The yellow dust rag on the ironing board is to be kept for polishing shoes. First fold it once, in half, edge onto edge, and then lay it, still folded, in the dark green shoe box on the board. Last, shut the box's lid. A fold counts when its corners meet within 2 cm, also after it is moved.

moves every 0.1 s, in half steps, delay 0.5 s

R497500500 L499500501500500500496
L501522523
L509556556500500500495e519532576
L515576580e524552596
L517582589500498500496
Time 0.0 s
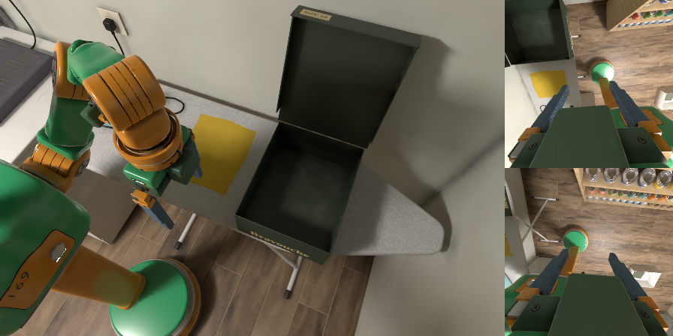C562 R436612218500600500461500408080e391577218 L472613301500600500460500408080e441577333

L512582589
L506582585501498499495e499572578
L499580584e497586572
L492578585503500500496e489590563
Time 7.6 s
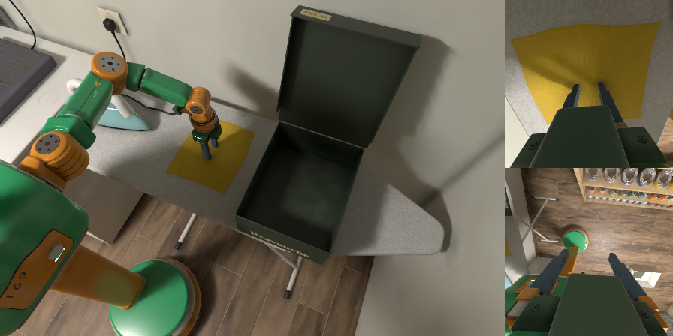C562 R436612218500600500461500408080e391577218 L465709379500600500459500409031e420626381

L500508503500500500495
L498506504
L498506507500500500494
L500508506
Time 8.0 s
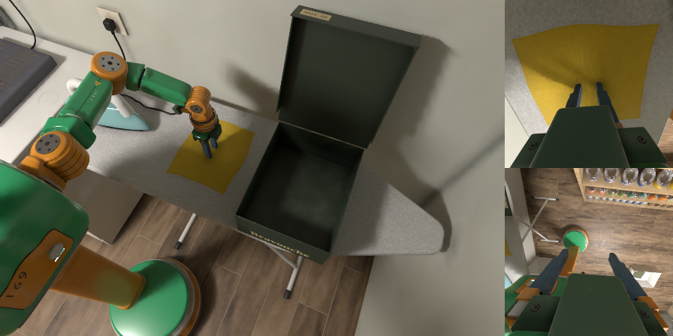C562 R436612218500600500461500408080e391577218 L465709379500600500459500409023e420626381

L501508504501500501494
hold
L500506506
L500508506501500499500
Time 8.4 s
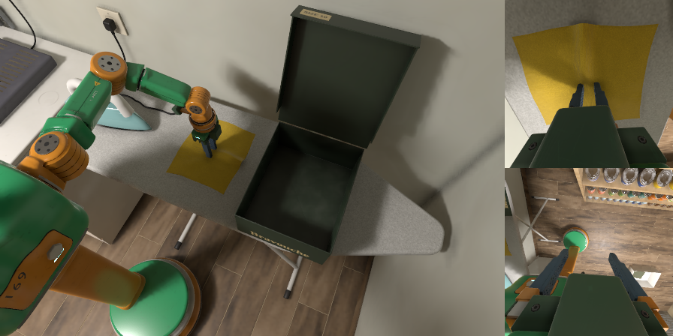C562 R436612218500600500461500408080e391577218 L465709379500600499459499409016e420626381

L501508504501500499493
hold
L498506504500500500494
L500506503500500500494
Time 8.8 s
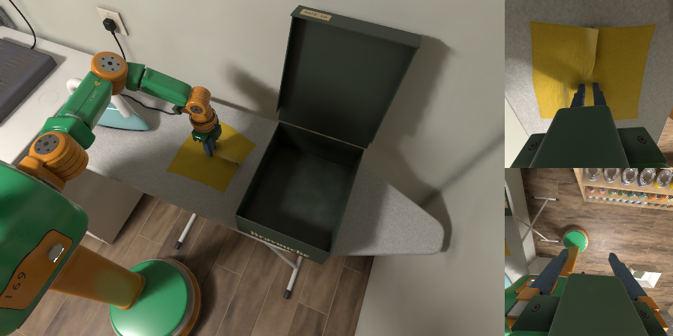C562 R436612218500600500461500408080e391577218 L465709379500600500459499409014e420626381

L500508503500498500494
hold
L498506504
hold
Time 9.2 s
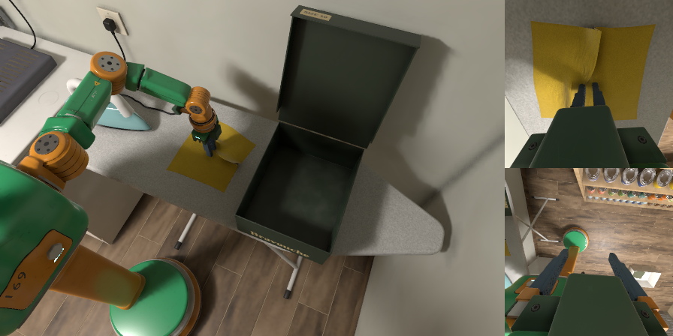C562 R436612218500600500461500408080e391577218 L465709379500600500459500409012e420626381

hold
hold
hold
hold
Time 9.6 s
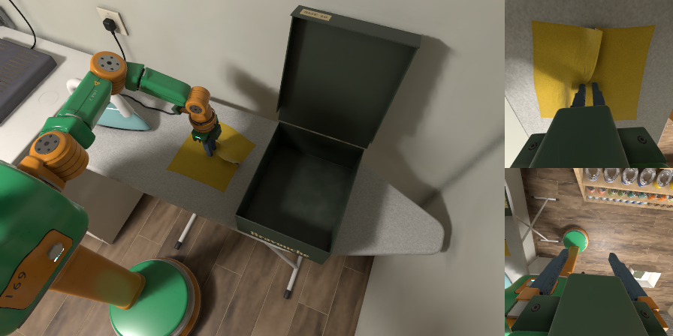C562 R436612218500600500461500408080e391577218 L465709379501600499459500409012e420626381

R500500503 L511484525501502501500
L522460550
L531448569
L534446577501500499495
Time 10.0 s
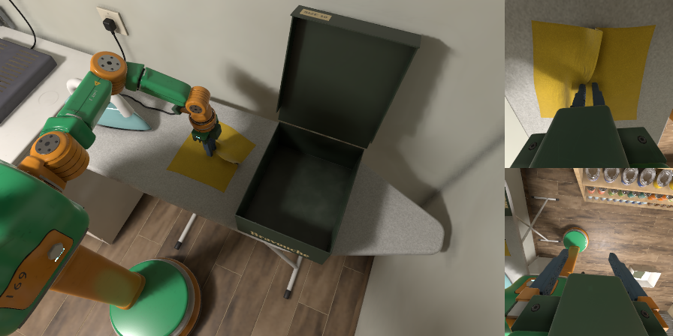C562 R436612218500600500461500408080e391577218 L465709379500600499459500409012e420626381

L530454567
L521466548501500499500
L510482523
hold
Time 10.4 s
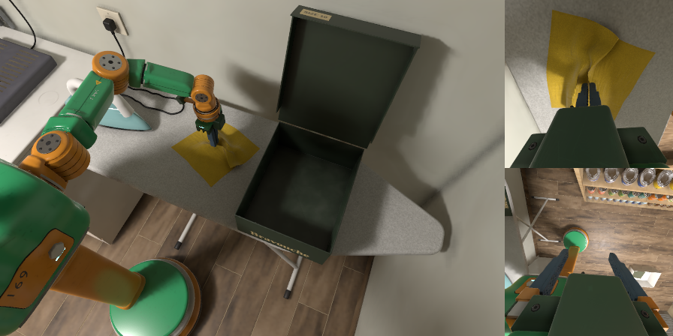C562 R436612218500600500461500408080e391577218 L468703387499600500459499409002e421626381

hold
L471508464500508500500
L446514430500516500500
L437516417500520500500
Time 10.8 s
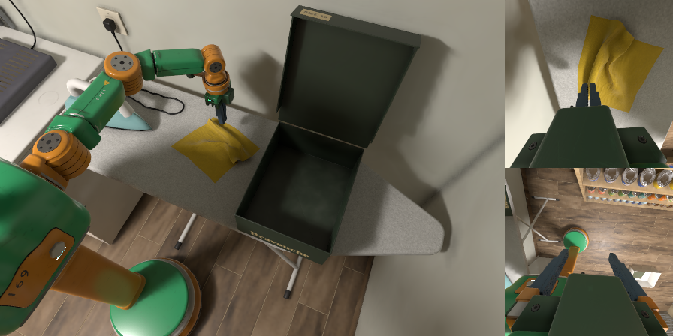C562 R436612218500600500461500408080e391577217 L475695400500600500459500409002e429624379

L438520418500520500500
L449526430499516501500
L464532447497512503500e479506500
L478538469
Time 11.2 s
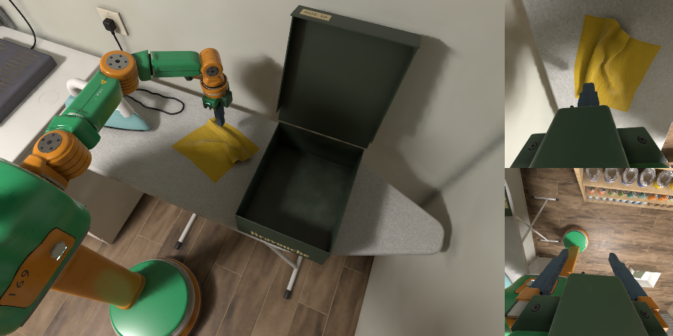C562 R437612218500600500461499408080e391577217 L470696393500600501453501411000e421625381

L487538485497504500500
L492524494
L495508497
hold
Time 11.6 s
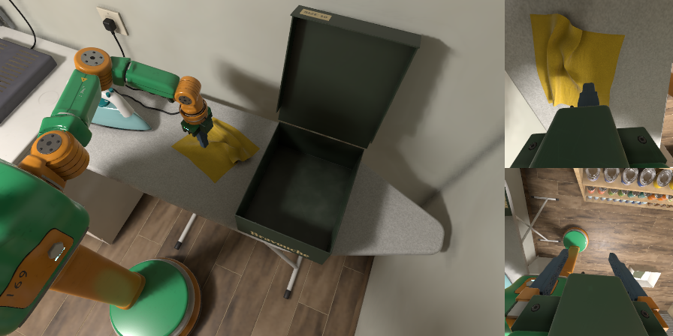C562 R436612218500600500461500408080e391577218 L460701379500600501444501417000e413624382

hold
L499500499
hold
L499502499
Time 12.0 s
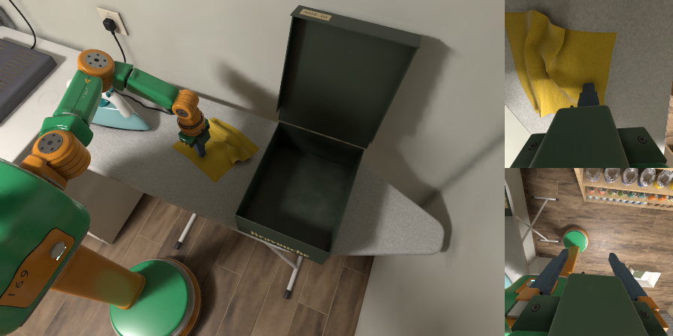C562 R436612218500600500461500408080e391577218 L458707376500600500442500419000e412625382

L497504500
hold
hold
L499500499
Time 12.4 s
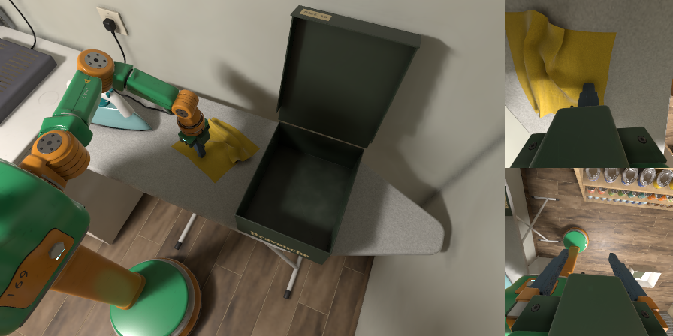C562 R436612218500600500461500408080e391577218 L458707376500600500442500419000e412625382

hold
hold
hold
hold
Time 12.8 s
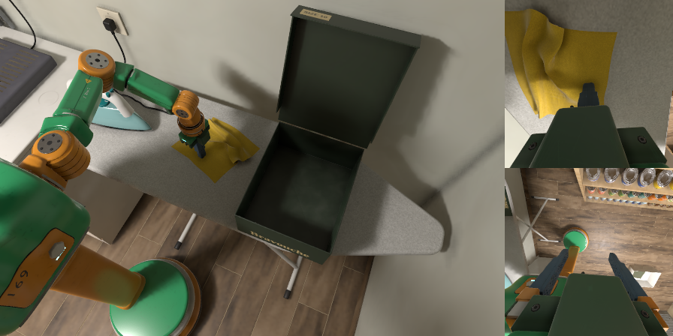C562 R436612218500600500461500408080e391577218 L458708376500600500442500419000e413625382

L497502500
L497504500
hold
L499504499
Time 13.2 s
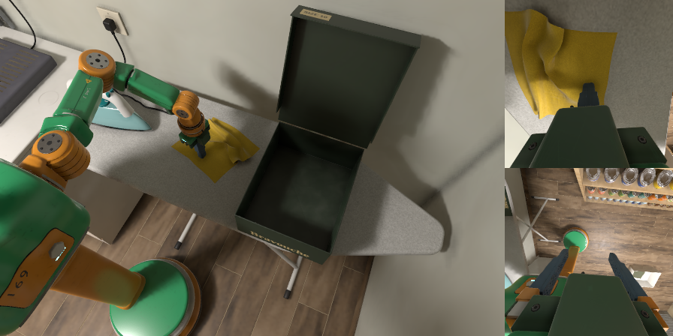C562 R436612218500600500461500408080e391577218 L458708376500600500442500419000e413625382

hold
hold
hold
L496504496
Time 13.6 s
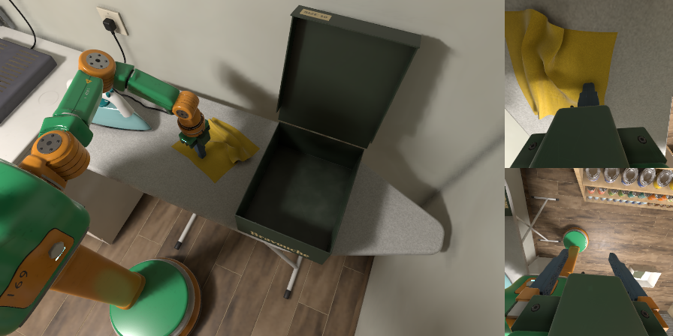C562 R436612218500600500461500408080e391577218 L458708376501600500442500419000e413625382

L479504473
L458504444501500501500
L446504427
L446504430
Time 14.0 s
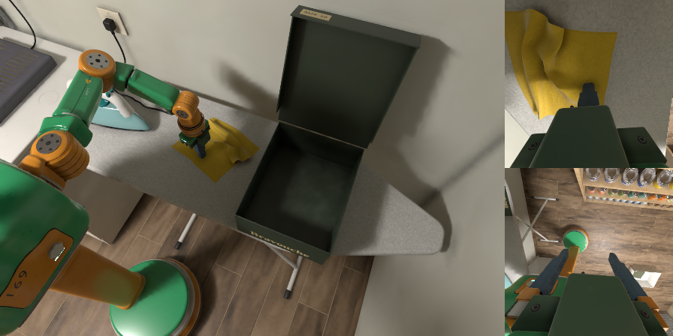C562 R436612218500600500461500408080e391577218 L458708376500600500442500419000e413625382

L463504452
hold
L493502495
hold
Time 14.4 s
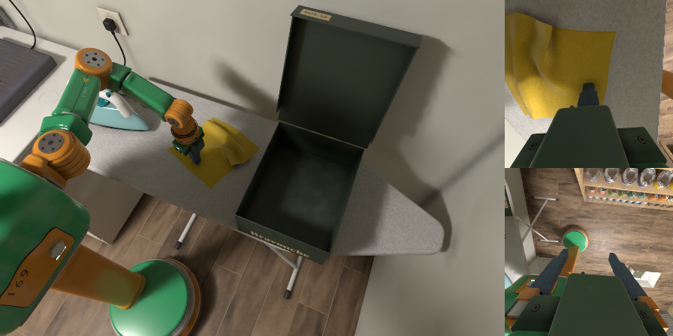C562 R436612218500600500461499408080e391577218 L452708366501600501442501419000e410624382

hold
hold
L499482501500502500510
L504462504500506500525
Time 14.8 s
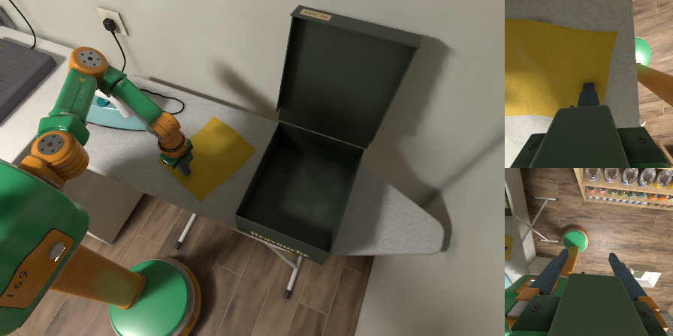C562 R436612218500600500461500408080e391577218 L447708361500600500442501419000e409623382

L519458518500516500500
L533466532499524501514
L542482538499522501500e520506498
L543496539500516500510
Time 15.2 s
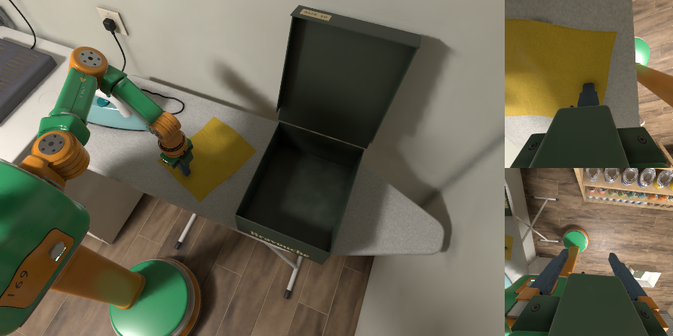C562 R436612218500600500461500408080e391577218 L448707361500600500442500419003e408623382

L540508539
L537512536
L521508521
L505502506
